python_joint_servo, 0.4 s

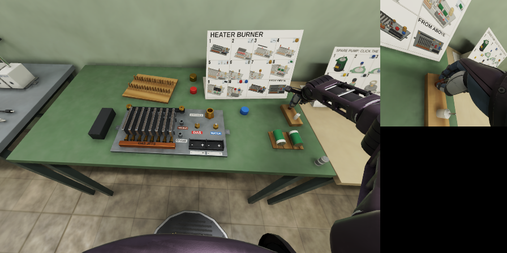R joints 85 49 -108 53 72 -41 49, 631 -434 46, 1 0 -100, 87 -49 0, 6, tips 15 34 103, 19 54 104, 3 52 103, -9 34 56, -18 33 50. Torso joints 644. Base. Camera 125 1 536, 59 4 -81, 6 -100 0
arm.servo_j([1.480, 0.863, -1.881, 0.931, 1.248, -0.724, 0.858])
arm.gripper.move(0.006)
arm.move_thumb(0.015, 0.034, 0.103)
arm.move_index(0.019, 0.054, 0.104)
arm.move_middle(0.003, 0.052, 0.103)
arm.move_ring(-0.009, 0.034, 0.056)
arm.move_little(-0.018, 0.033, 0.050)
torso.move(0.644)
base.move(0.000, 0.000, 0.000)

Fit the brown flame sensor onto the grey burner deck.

arm.servo_j([1.510, 0.878, -1.875, 0.959, 1.246, -0.756, 0.853])
arm.gripper.move(0.000)
arm.move_thumb(0.015, 0.049, 0.097)
arm.move_index(0.018, 0.045, 0.101)
arm.move_middle(0.004, 0.045, 0.100)
arm.move_ring(-0.009, 0.034, 0.055)
arm.move_little(-0.017, 0.033, 0.050)
